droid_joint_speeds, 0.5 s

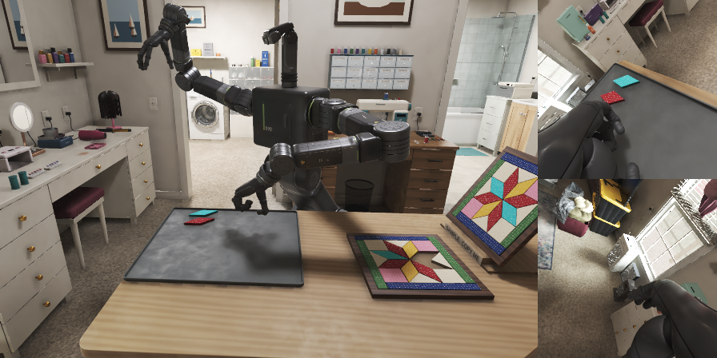R joints 133 69 -68 97 95 -115 29, 343 -394 474, 0 0 -100, 100 0 0, 96, tips 15 -12 123, 21 106 124, 4 106 125, -13 107 122, -28 104 102. L joints 86 64 -95 112 99 -47 -27, 417 194 56, -1 1 -100, -36 93 1, 26, tips 16 -18 107, 16 -76 108, 6 -44 74, -10 -40 66, -22 -39 59. Torso joints 293. Base. Camera 1059 851 514, -69 -63 -35, -67 74 1

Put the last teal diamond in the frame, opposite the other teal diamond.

[0.00, 0.00, 0.00, 0.00, 0.00, 0.00, 0.00, 0.00, 0.000, 0.000, 0.000, 0.000, 0.000, 0.000, 0.000, 0.000, 0.000, 0.000, 0.000, 0.000, 0.000, 0.000, 0.000, -0.02, -0.76, 0.06, -0.47, 0.16, -0.15, -0.29, 0.72, 0.000, 0.000, 0.000, 0.000, 0.000, 0.000, 0.000, 0.000, 0.000, 0.000, 0.000, 0.000, 0.000, 0.000, 0.000, -0.001, 0.000, 0.000, 0.000]
